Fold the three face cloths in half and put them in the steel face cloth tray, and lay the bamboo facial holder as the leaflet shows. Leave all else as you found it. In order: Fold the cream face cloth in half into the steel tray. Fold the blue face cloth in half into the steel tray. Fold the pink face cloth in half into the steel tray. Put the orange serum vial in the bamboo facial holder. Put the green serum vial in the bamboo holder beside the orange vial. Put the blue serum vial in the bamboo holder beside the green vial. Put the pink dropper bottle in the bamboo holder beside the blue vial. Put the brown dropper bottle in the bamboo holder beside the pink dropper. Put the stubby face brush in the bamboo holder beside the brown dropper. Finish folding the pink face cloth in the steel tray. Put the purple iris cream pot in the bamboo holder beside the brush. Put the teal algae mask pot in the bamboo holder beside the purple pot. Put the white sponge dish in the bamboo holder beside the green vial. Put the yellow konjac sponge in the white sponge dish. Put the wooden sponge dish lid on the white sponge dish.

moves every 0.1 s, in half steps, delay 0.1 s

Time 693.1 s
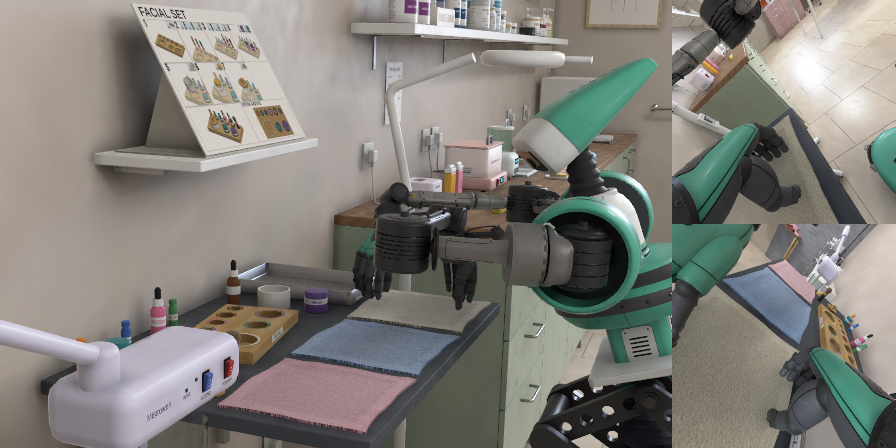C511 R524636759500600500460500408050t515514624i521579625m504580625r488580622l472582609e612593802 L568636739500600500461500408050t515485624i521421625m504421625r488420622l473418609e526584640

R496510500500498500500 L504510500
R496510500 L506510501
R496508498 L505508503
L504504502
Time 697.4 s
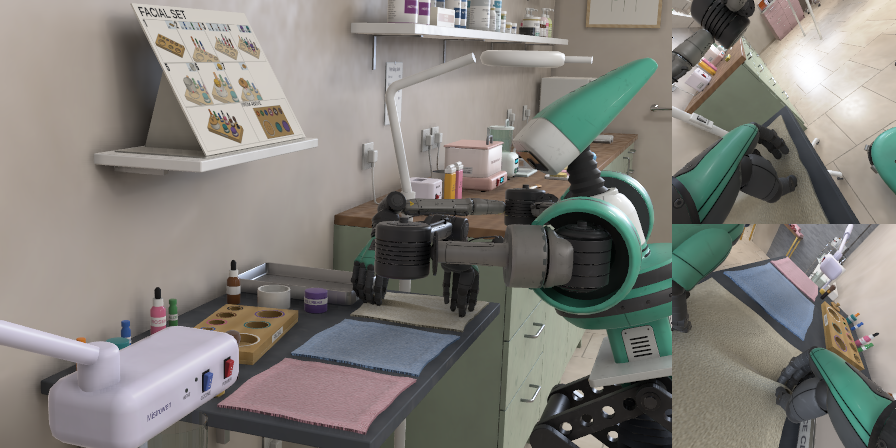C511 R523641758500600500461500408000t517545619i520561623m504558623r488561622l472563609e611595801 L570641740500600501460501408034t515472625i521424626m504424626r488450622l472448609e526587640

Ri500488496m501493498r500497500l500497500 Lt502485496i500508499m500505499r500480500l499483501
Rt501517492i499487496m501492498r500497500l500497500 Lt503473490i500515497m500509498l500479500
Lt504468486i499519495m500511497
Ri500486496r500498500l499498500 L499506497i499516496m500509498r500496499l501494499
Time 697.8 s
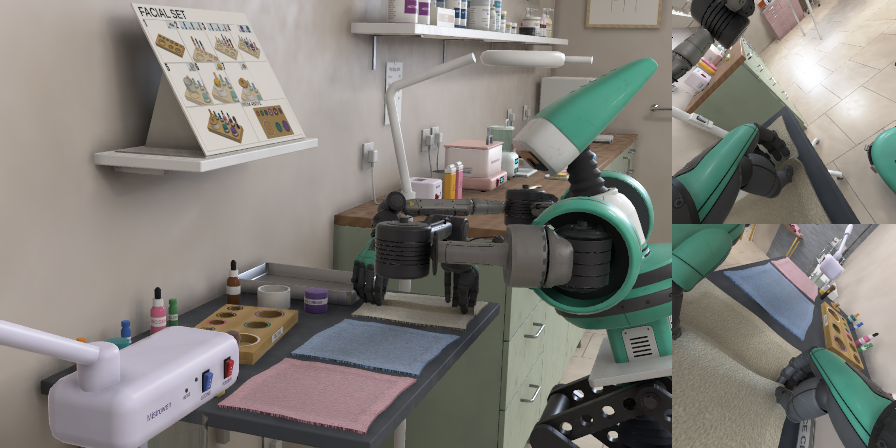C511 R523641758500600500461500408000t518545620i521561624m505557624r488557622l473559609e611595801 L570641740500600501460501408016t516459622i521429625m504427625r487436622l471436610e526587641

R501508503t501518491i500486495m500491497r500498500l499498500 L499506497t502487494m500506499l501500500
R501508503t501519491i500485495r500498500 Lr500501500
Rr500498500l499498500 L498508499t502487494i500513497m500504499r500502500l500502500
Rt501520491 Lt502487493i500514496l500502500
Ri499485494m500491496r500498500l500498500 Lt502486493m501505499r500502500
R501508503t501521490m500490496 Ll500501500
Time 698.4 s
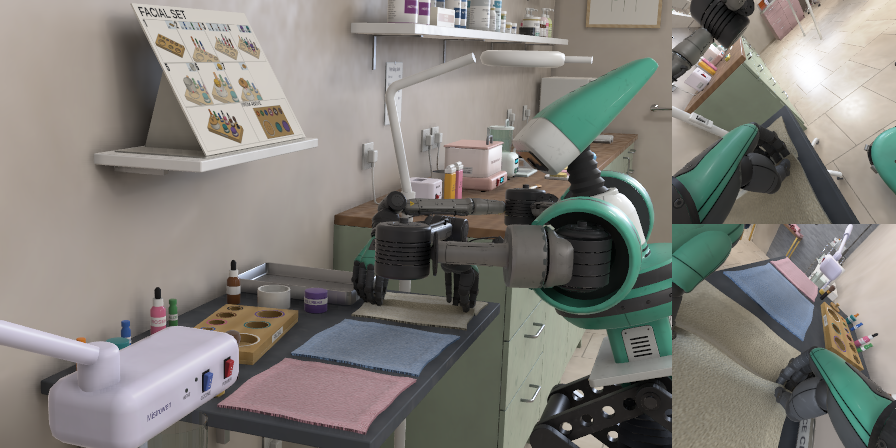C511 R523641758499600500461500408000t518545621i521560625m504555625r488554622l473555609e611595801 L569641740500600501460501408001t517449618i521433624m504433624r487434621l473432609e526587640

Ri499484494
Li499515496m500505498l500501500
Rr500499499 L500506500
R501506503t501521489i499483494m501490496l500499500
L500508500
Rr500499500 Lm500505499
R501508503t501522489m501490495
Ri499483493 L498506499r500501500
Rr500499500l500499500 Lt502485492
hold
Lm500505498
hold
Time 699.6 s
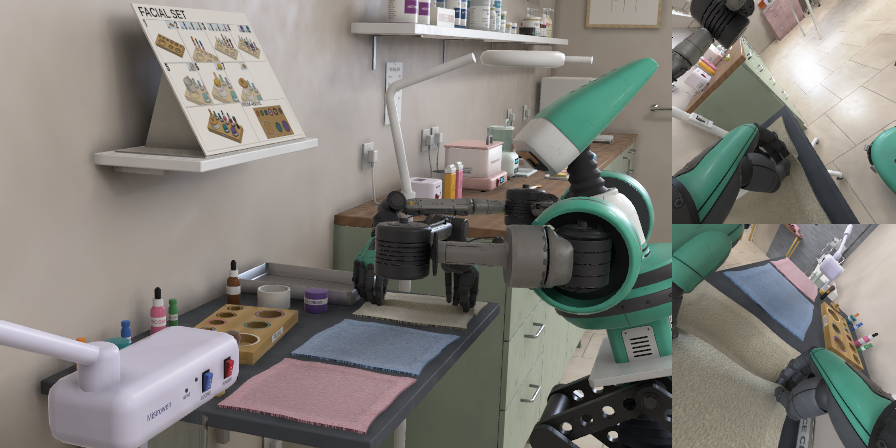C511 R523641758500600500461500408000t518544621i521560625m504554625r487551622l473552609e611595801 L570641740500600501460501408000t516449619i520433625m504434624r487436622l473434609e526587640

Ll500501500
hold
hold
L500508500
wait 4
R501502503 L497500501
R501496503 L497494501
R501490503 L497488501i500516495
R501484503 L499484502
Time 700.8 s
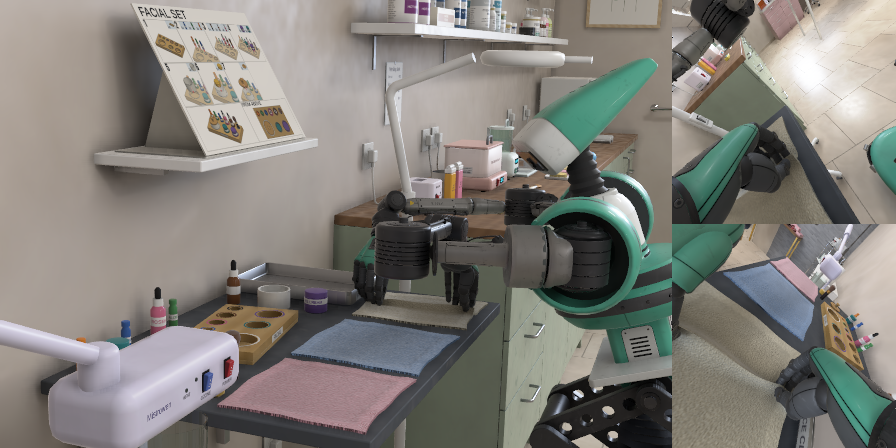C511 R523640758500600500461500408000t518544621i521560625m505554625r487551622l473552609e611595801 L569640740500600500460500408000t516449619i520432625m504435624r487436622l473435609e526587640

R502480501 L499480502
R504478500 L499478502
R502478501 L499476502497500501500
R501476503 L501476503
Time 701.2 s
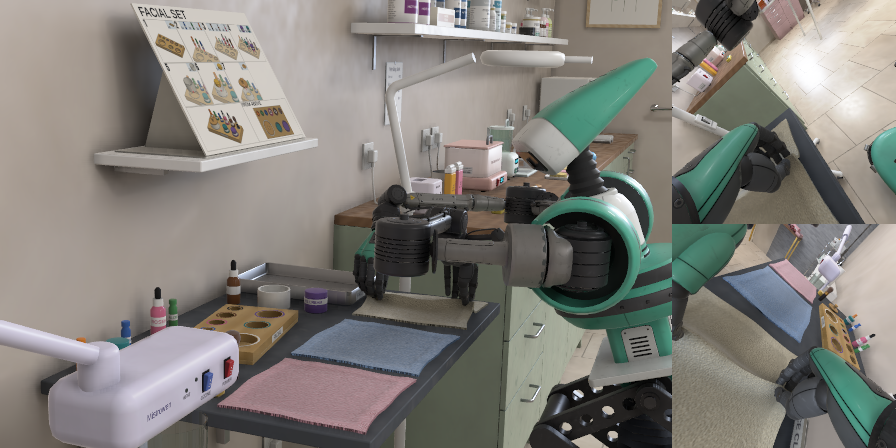C511 R524636759500600500461500408000t518544621i521560625m505554625r488551622l473552609e611593802 L569637740500600500460500408000t517449619i521432625m504435624r487436622l473435609e526586641

R501474503 L503474504500500500500m501505499
R502474501 L502474501
R502474501 L502472501
R502472501 L501472503t502485492m500505498r500501500
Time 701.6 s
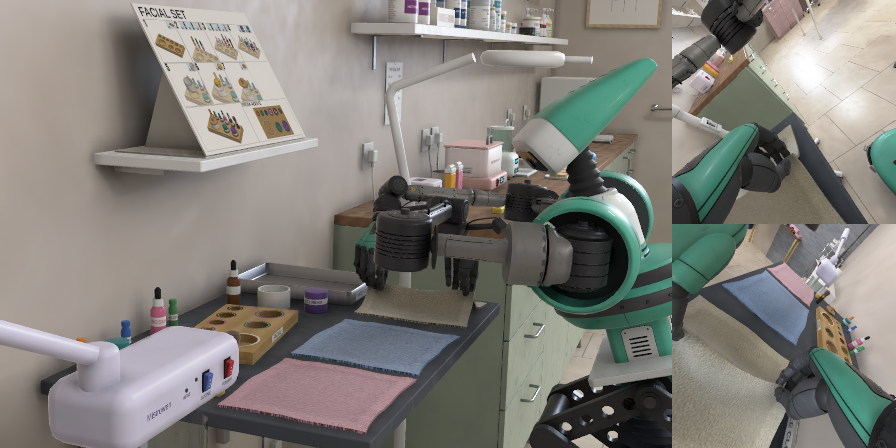C511 R524631759500600500461500408000t518544621i521560625m505554625r488551622l473552609e611592802 L569631741500600499460499408000t517449619i521433625m504435624r487436622l473435609e526583642

R501472503 L501472503
R501472503 L501472503
R501472503 L501472503e503482504
R502470501 L504472502
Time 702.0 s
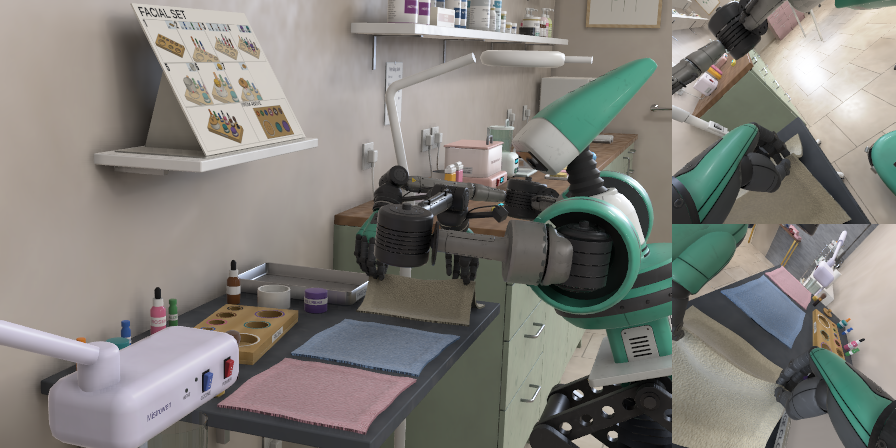C511 R524625760500600500461500408000t518544621i521560625m505554625r488551622l473552609e611590802 L569625741500600499461499408000t517449619i521432625m504436624r487437622l473435609e526581642

R502470501 L503470504
R502472501 L503472504
R501474503 L501472503
R501474503 L499474502
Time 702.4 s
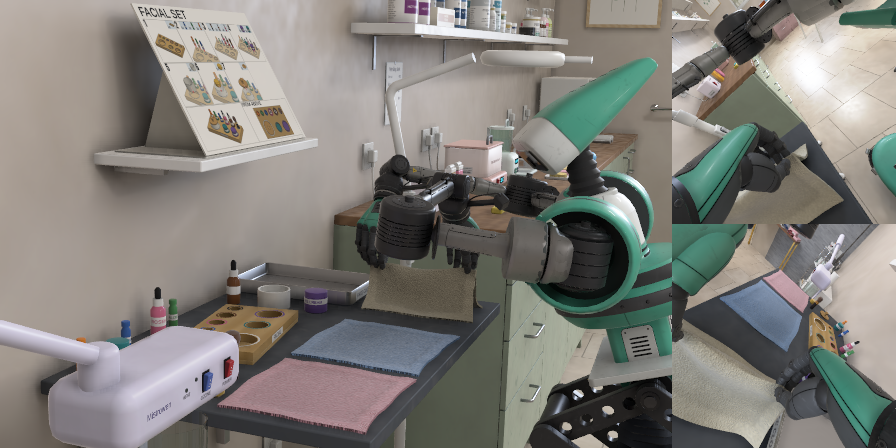C511 R524619760500600500461500408000t518544621i521560625m505554625r488551622l473552609e610588801 L570619742500600499460499408000t517449619i521432625m504436624r487437622l473435609e527578643

R501474503 L502474501
R502474501 L502476501
R502476501 L501476503
R502478501 L501476503
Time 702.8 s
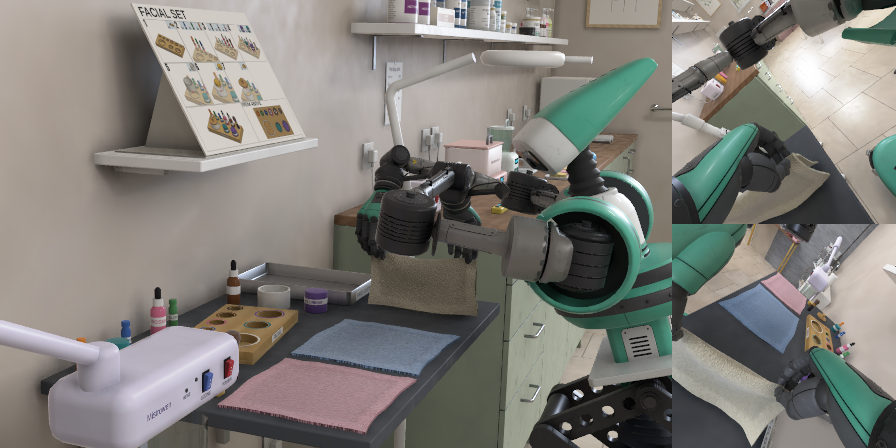C511 R524614761500600500461500408000t518544621i521560625m505554625r488551622l473552609e610586801 L570614742500600499460499408000t517449619i521432625m504436624r487437622l473435609e527576644

R502480501 L501480503
R502480501 L502482501
R501482503 L502484501
R499486502 L502486501
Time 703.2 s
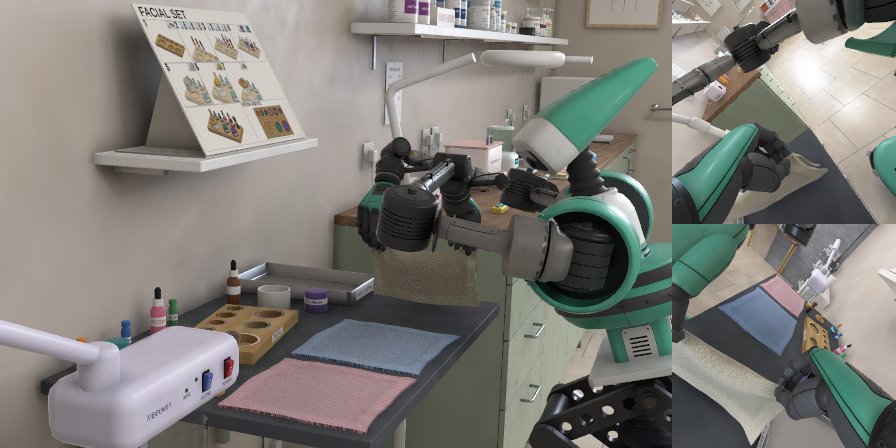C511 R525610761500600500461500408000t518544621i521560625m505554625r488551622l473552609e609584801 L570610743500600499461499408000t517449619i521432625m504436624r487437622l473435609e528574645

R500492500 L502492501e502490501
L500496500
hold
R500498500500502500500
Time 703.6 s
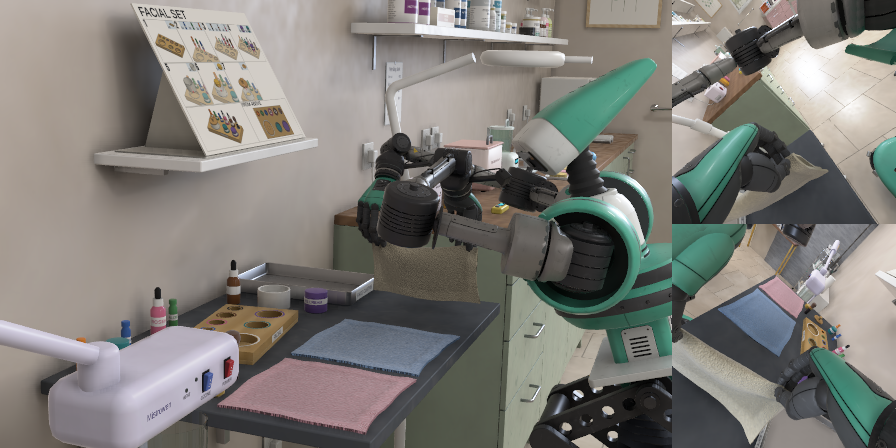C511 R525608761500600500461500408000t518544621i521560625m505554625r488551622l473552609e609584801 L570608743500600499460499408000t517449619i521432625m504436624r487437622l473435609e528572645

hold
hold
hold
hold
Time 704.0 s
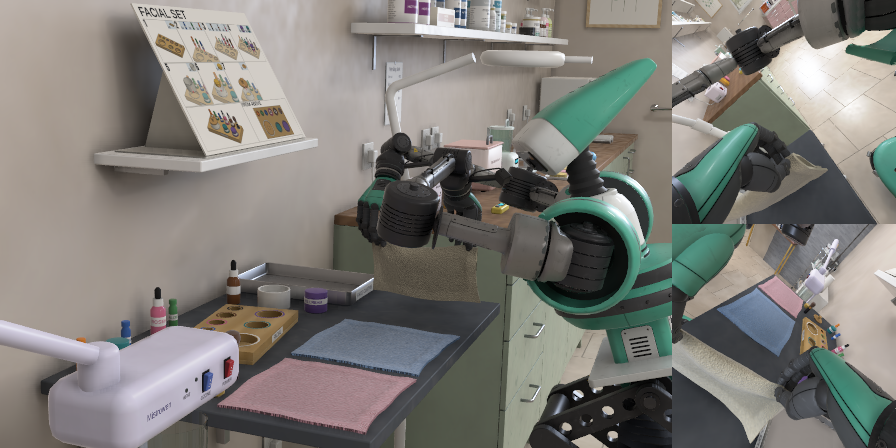C511 R525607761500600500460500408000t518544621i521560625m505554625r488551622l473552609e609584801 L570607743500600499460499408000t517449619i521432625m504436624r487437622l473435609e528572645

hold
hold
hold
hold
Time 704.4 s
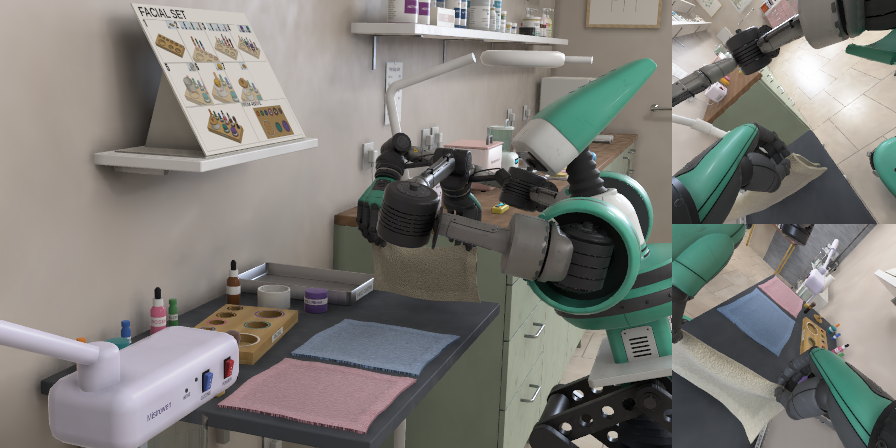C511 R525607761500600500460500408000t518544621i521560625m505554625r488551622l473552609e609584801 L570608743500600499460499408000t517449619i521432625m504436624r487437622l473435609e528572645

hold
hold
hold
hold
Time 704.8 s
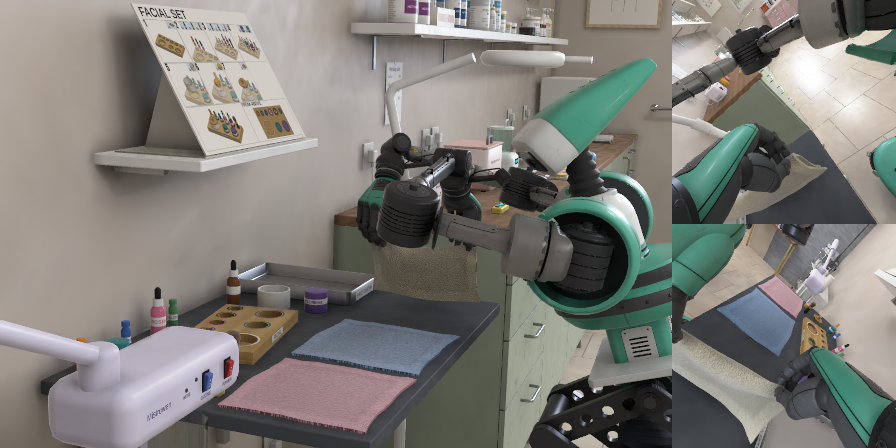C511 R525607761500600500460500408000t518544621i521560625m505554625r488551622l473552609e609584801 L570608743500600499460499408000t517449619i521432625m504436624r487437622l473435609e528572645

hold
hold
hold
hold
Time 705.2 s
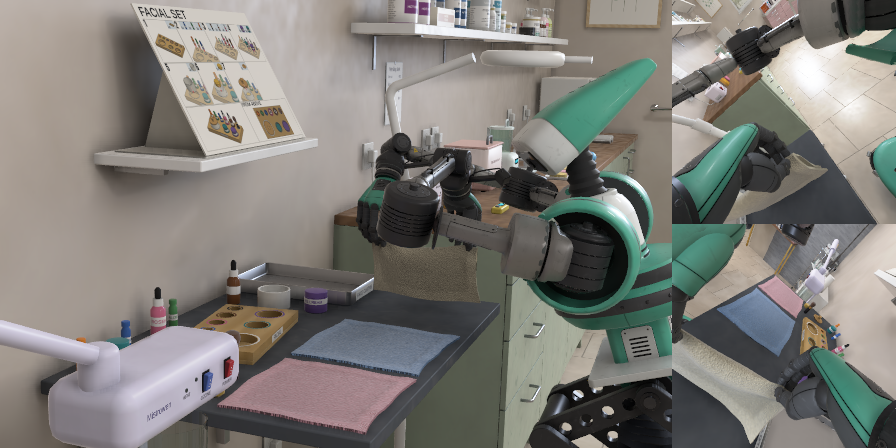C511 R525607761500600500460500408000t518544621i521560625m505554625r488551622l473552609e609584801 L570608743500600499460499408000t517449619i521432625m504436624r487437622l473435609e528572645

R502494505502500501500 L501492503502500501500
R504486511505500503500 L500486504505500503500
R503480515507500504500 L500482504507500504500
R504478518507498504500 L498480504509500505500
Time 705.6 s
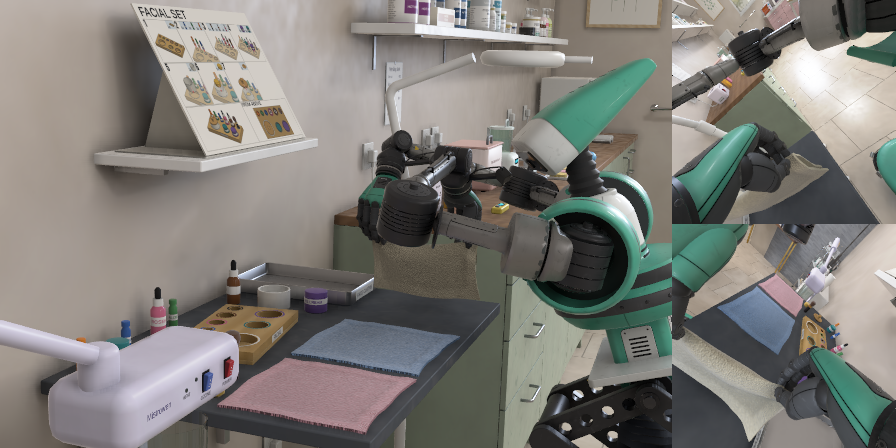C511 R525606763499600503460502408000t518544621i521560625m505554625r488551622l473552609e609583801 L570606744499600502460501408000t517449619i521432625m504436624r487437622l473435609e528572645

R502478519507498504500 L496478507509500505500
R498480521509500505500 L495480509509498505500
R493482523511500505500m500489495 L489484512509498505500t502485492
R488486523509498505500 L483486516511500505500
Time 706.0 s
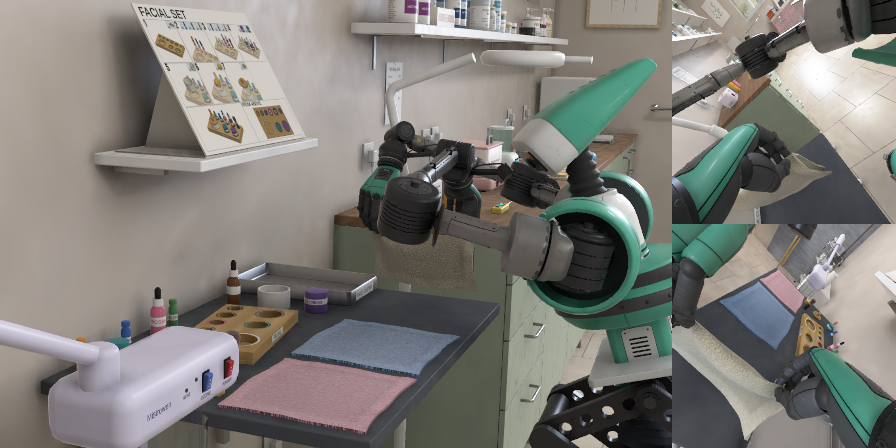C511 R525602767496600509461506408000t518544621i521560625m504554625r488551622l473552609e610581801 L569602746495600508461506408000t517448619i521432625m504436624r487437622l473435609e528571644

R481492524509498505500t501523488 L478492520512500504500
R473496527511498505500i499482493 L472496524510498503500i500517495
R470498528511498505500r500499500 L469500525509498505500
R469498527509500505500 L469500527509498505500l500501500e500504504
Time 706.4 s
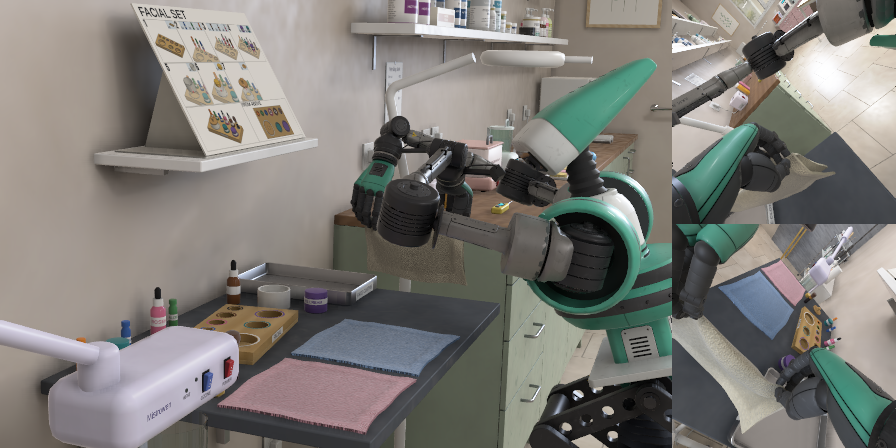C511 R520600773492598515462511408000t517544621i520559625m503554625r488551622l473552609e607579800 L563600751492599515462511408000t517448619i521432625m504435624r487437622l473435609e528572644

R469498527509500505500 L468500528511498505500t502484491e500504504
R466500528511498505500 L468500528511498505500e500504504
R466500528511498505500 L469502527511498505500
R468500528511498505500 L466500528511498505500
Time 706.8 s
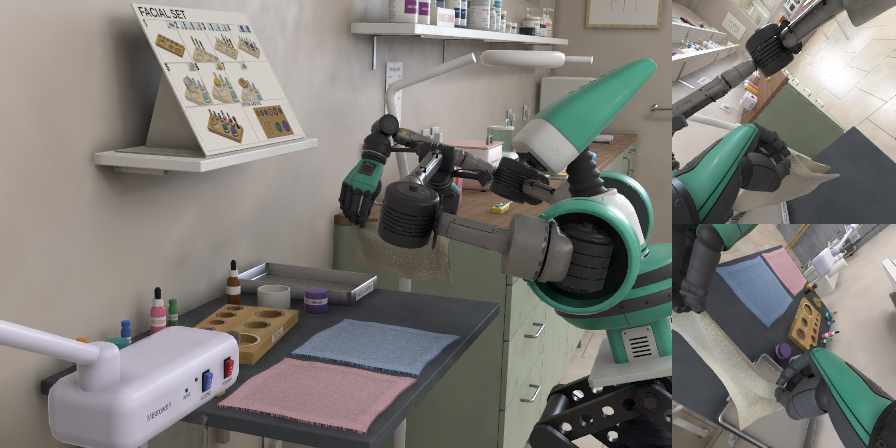C511 R513600779489597522462516409000t517544622i520559625m503554625r488550622l473552609e602578797 L556600757489597522462516409000t517448619i522432625m504435624r487437622l473435609e528573645

R469498527511498505500 L467500526509500505500
R469498527511498505500 L469500527509498505500
R469498527511500505500 L469500527511498505500
R469500527511500505500 L469502525511498505500
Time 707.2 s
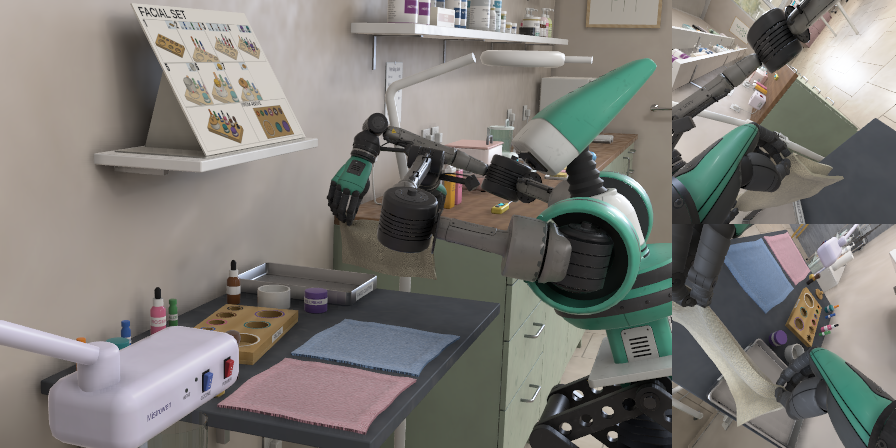C511 R506600785485595529463521410000t517544622i520559625m503554625r488550622l473552609e597576793 L549601763485595528463521410000t517448619i522432625m504435624r487437622l473435609e528575647

R469500525509498505500 L469500525509498505500
R472500524509498505500 L472500524509498505500
R473498522509500505500 L475500523509500505500
R476498521509500505500 L476500521507500504500e503504508
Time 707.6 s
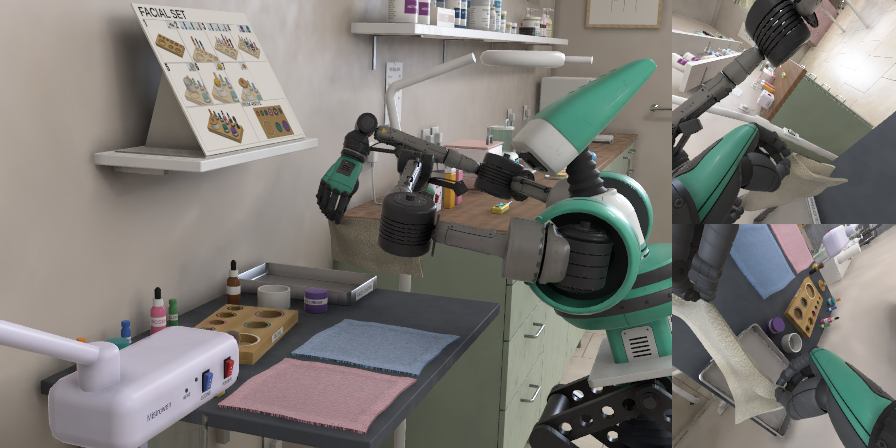C511 R499600791482592534463526411000t517544622i520559625m503554625r488550622l473552609e592575789 L542601769482592535463526411000t517448619i522432625m504435624r487437622l473435609e528578649

R477498520507498504500 L477500520507498504500e503500508
R479498519507498504500 L478500516507498504500
R480500517507500504500 L481502515505500503500
R482500513505500503500 L484500514505500503500
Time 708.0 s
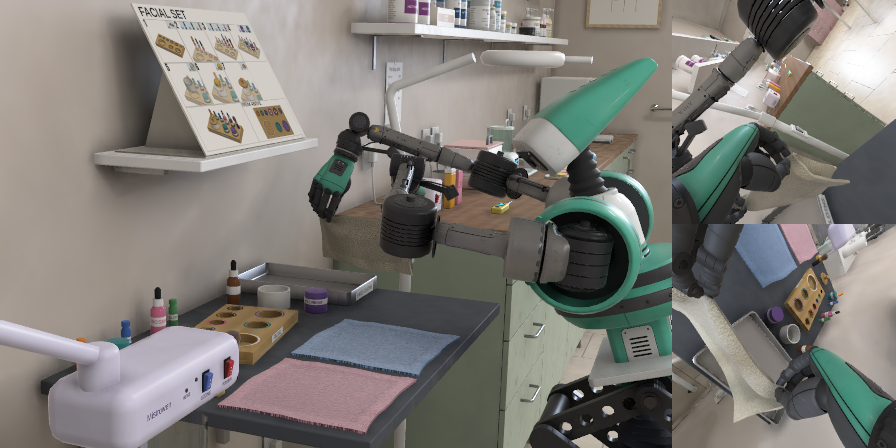C511 R494600795480590539463530412000t517544622i520559625m503553625r488550622l473552609e587573784 L537601773479590539463530412000t517448619i522432625m504435624r487437622l473435609e529579651

R489500508504500502500
hold
hold
R503498499
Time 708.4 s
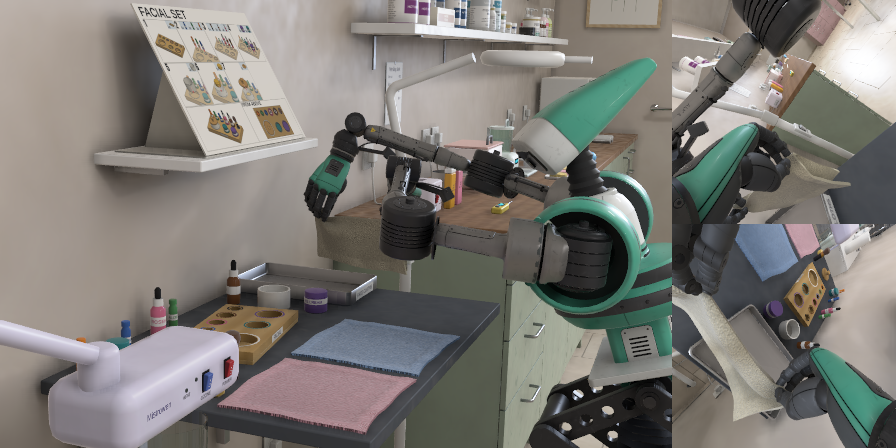C511 R492600797479589540463531413000t517544622i520559625m503553625r488550622l473552609e585572781 L535601775479589540463531412000t517448619i522432625m504435624r487437622l473435609e529580652

L500498500
hold
hold
hold
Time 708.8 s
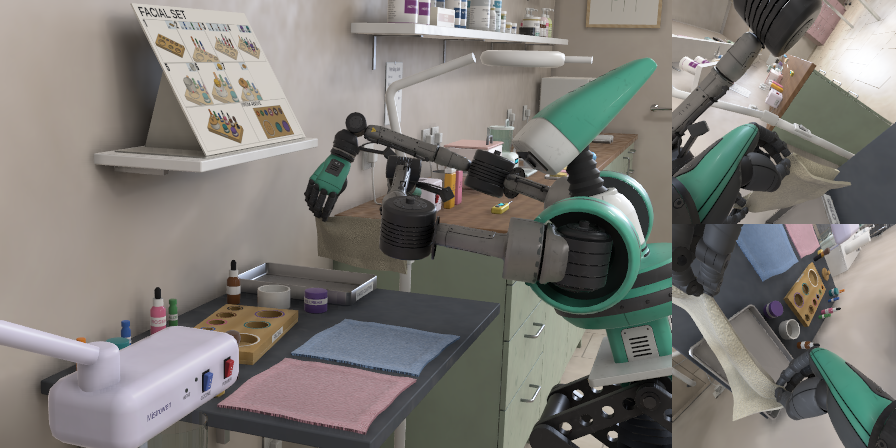C511 R492600797479589541462531413000t517544622i520559625m503553625r488550622l473552609e585572782 L535601775479589540463531412000t517448619i522432625m504435624r487437622l473435609e529580652

hold
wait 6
B502500500
B506500500
B513500500
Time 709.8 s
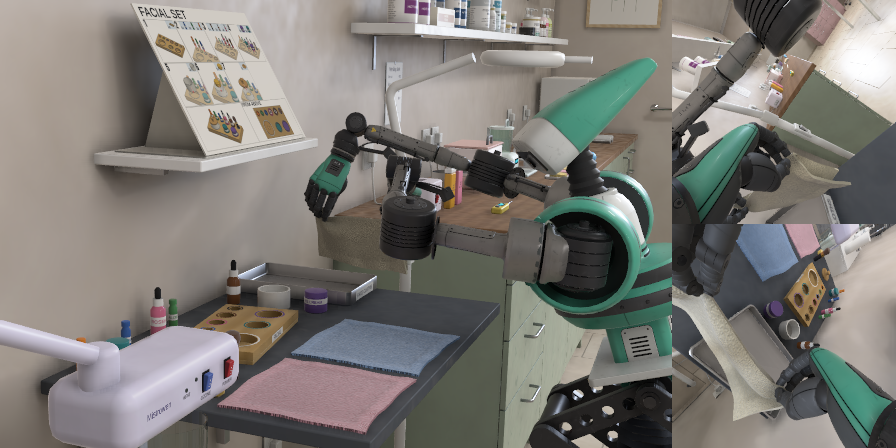C511 R492600797479589541463531413000t517544622i520559625m503553625r488550622l473552609e585572782 L535601775478589540463531412000t517448619i522432625m504435624r487437622l473435609e529580652

B519499500
B525499500
B528499500
B531499500
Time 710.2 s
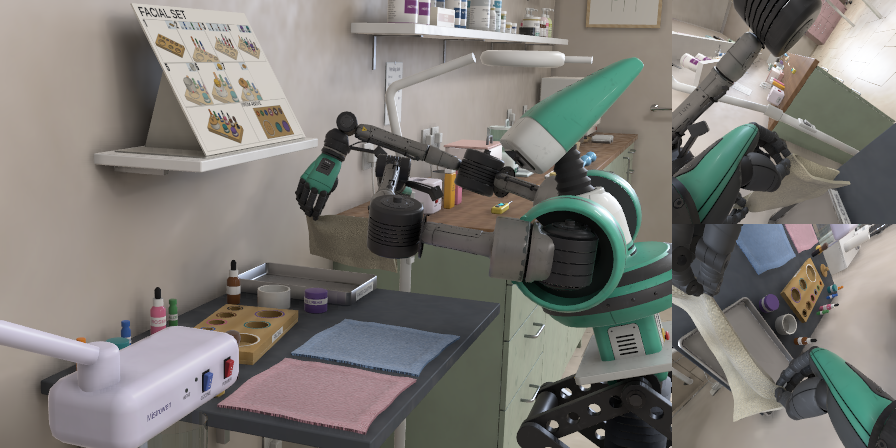C511 R485600800479589541463531413000t517544622i520559625m503553625r488550622l473552609e578572785 L529601778478589540463531412000t517448619i522432625m504435624r487437622l473435609e522580655

B531499500
B530499501
B528499501
B524500500
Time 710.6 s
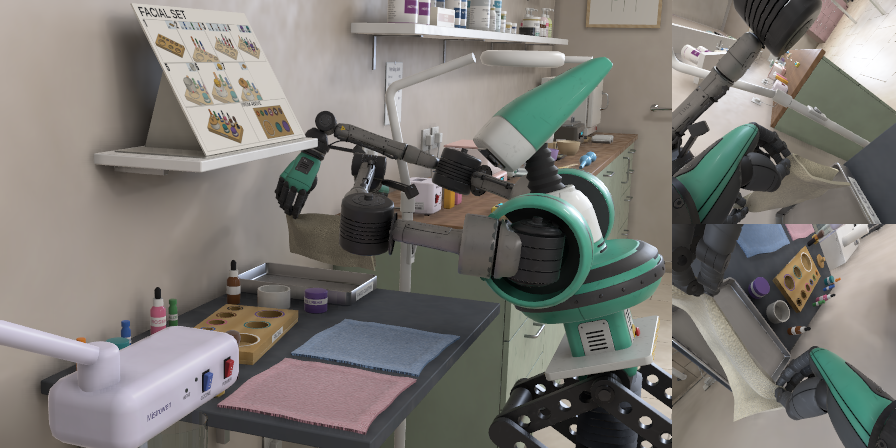C511 R473600805479589541463531413000t517544622i520559625m503553625r488550622l473552609e566572790 L516601783479589540463531412000t517448619i522432625m504435624r487437622l473435609e510580660

B519500500
B513500500
B507499500
hold
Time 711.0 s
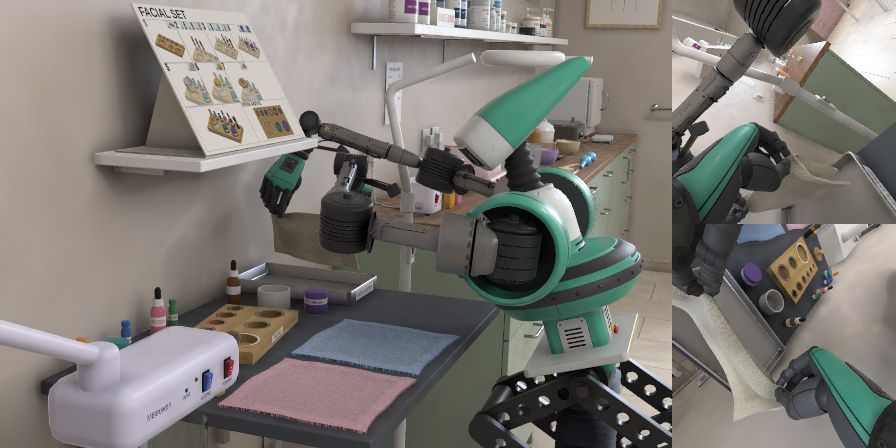C511 R465600808479589540463531413000t517544622i520559625m503553625r488550622l473552609e558572793 L508601786479589540463531412000t517448619i522432625m504435624r487437622l473435609e502580664

hold
hold
hold
hold
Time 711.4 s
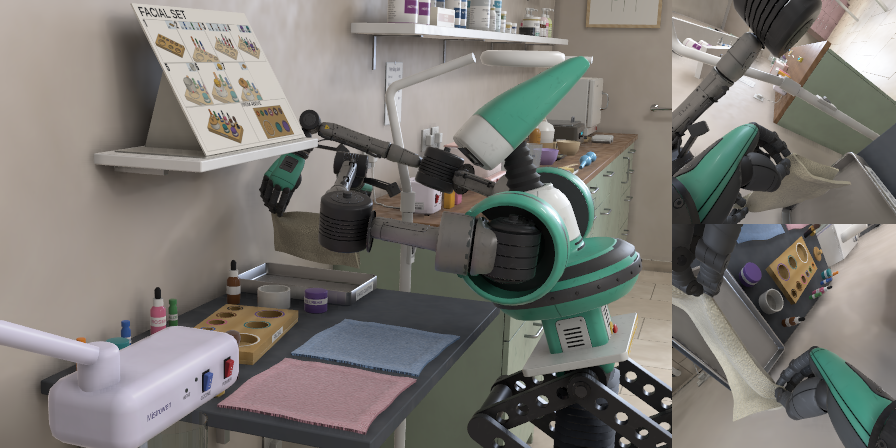C511 R465600809479589541463531413000t517544622i520559625m503553625r488550622l473552609e558572793 L508601786478589540463531412000t517448619i522432625m504435624r487437622l473435609e502580664

hold
hold
hold
hold
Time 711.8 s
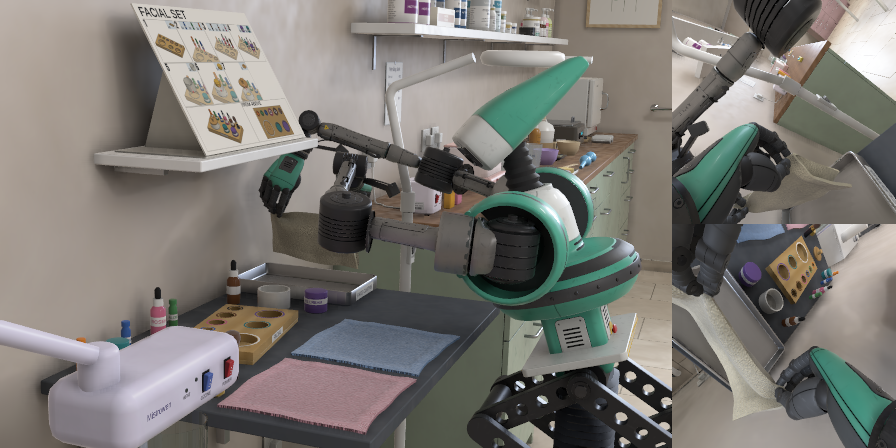C511 R465600809479589541463531413000t517544622i520559625m503553625r488550622l473552609e558572793 L508601786478589540463531412000t517448619i522432625m504435624r487437622l473435609e501580664

hold
hold
hold
hold
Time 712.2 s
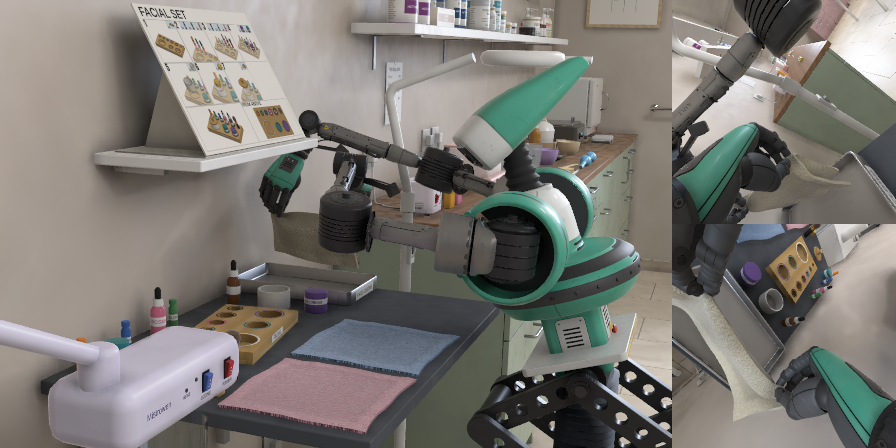C511 R465600809479589541463531413000t517544622i520559625m503553625r488550622l473552609e558572793 L508601786478589540463531412000t517448619i522432625m504435624r487437622l473435609e501580664

hold
hold
hold
hold
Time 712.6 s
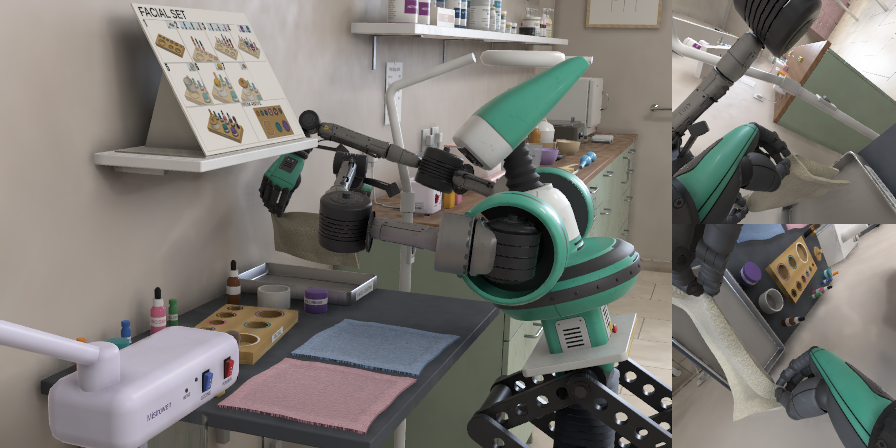C511 R465600809479589541463531413000t517544622i520559625m503553625r488550622l473552609e558572793 L508601786478589540463531412000t517448619i522432625m504435624r487437622l473435609e502580664

hold
hold
hold
hold
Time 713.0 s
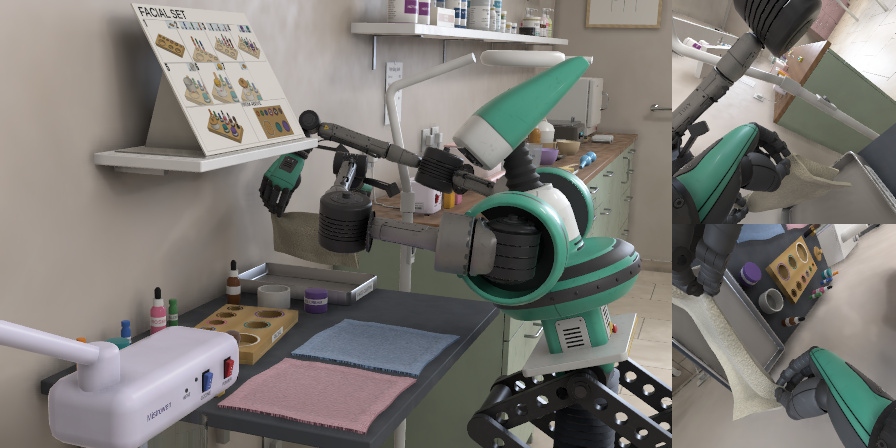C511 R465600809479589541463531413000t517544622i520559625m503553625r488550622l473552609e558572793 L508601786478589540463531412000t517448619i522432625m504435624r487437622l473435609e502580664

hold
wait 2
R501504498 L501504498
R503508499 L503508499
R503512499 L503512499
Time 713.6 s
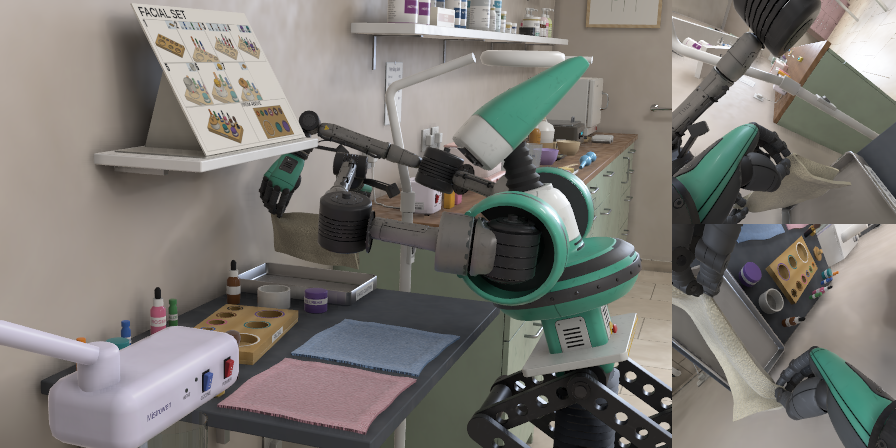C511 R465600808479589541463531413000t517544622i520559625m503553625r488550622l473552609e558572794 L508601786478589540463531412000t517448619i522432625m504435624r487437622l473435609e501580664

R502512501 L503512499
R501514498 L501514498
R501514498 L504514497
R503514499 L504516497
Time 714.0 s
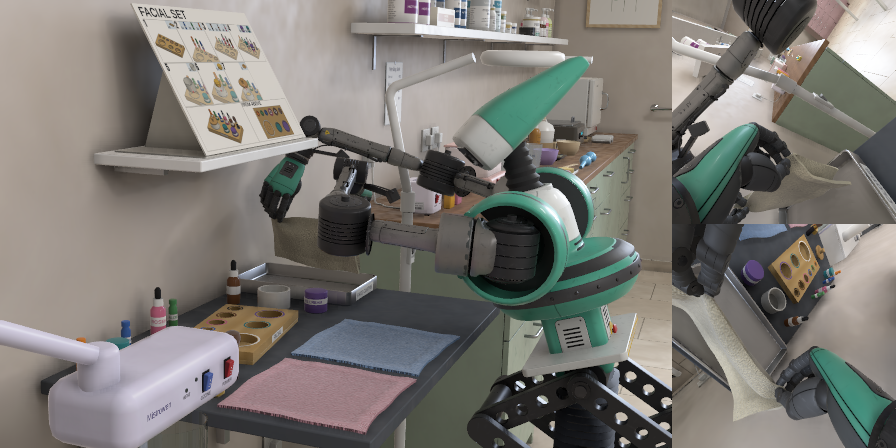C511 R465604808479589541463531413000t517544622i520559625m503553625r488550622l473552609e559574795 L508605786478589540463531412000t517448619i522432625m504435624r487437622l473435609e501581663

R503514499 L504516497
R502516496 L502516496
R499518493 L500516496
R499518493 L499518493
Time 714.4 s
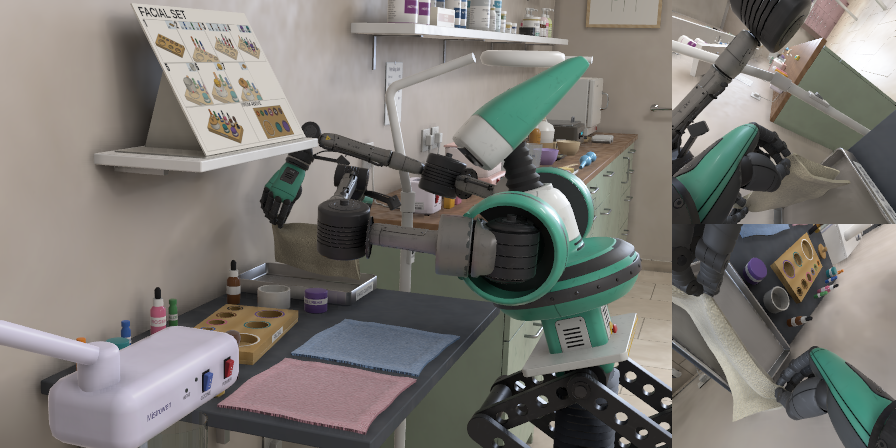C511 R465607808479589541463531413000t517544622i520559625m503553625r488550622l473552609e560576797 L509608785478589540463531412000t517448619i522432625m504435624r487437622l473435609e501583663

R497516492 L498518490
R497516492499500502500 L496516489
R496516489 L496516489
R495516488 L497518487499500502500
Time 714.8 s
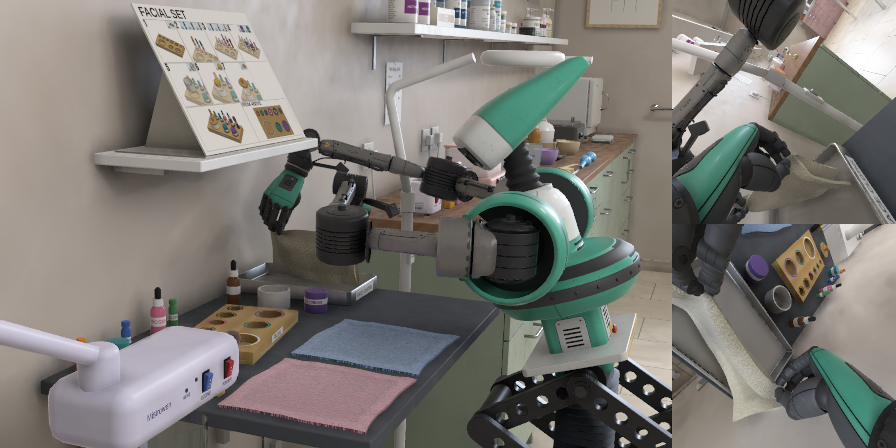C511 R465611806478589540462531413000t517544622i520559625m503553625r488550622l473552609e561578798 L508612784478589541463531412000t517448619i522432625m504435624r487437622l473435609e500585661

R496518487 L496518487
R494518486 L494518486
R496518487 L496518487
R496518487497500501500 L496516487e497500487
